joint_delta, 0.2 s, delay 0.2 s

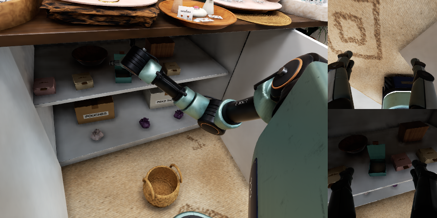R joints 18 29 103 -19 -86 142, 582 -540 560, 46 -72 -52, -84 -54 0, 126, tips 0 -75 146, 12 74 147, -12 74 147. L joints 24 0 76 0 -100 90, 544 238 317, 0 0 -100, 0 -100 0, 126, tips 0 75 145, 12 -74 147, -12 -74 147. Torso joints 251. Camera 239 121 977, 18 -73 -66, -93 -34 12

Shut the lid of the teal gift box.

R555586375586577505500t500500500i500500500m500500500
